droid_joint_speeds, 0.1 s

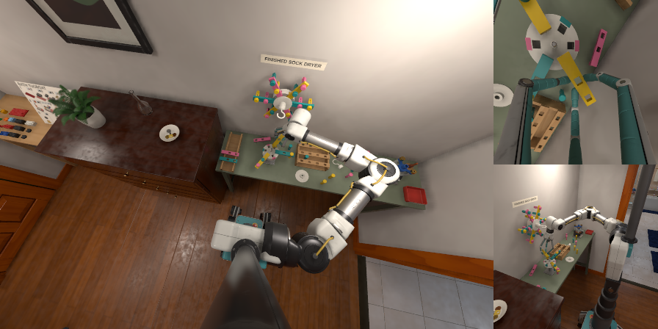R joints 98 41 -100 111 85 -72 69, 608 -93 950, 17 14 -98, 98 3 17, 24, tips 0 -17 198, 21 11 200, -13 6 197. Torso joints 356. Base. Camera 63 4 1855, 35 8 -93, 21 -98 0

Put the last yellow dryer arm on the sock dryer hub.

[0.10, 0.01, -0.03, 0.02, 0.07, 0.00, 0.00, 0.95, 0.000, -0.019, 0.004, 0.024, 0.023, 0.011, -0.032, -0.006, 0.010, -0.027, 0.000, 0.000, 0.00]
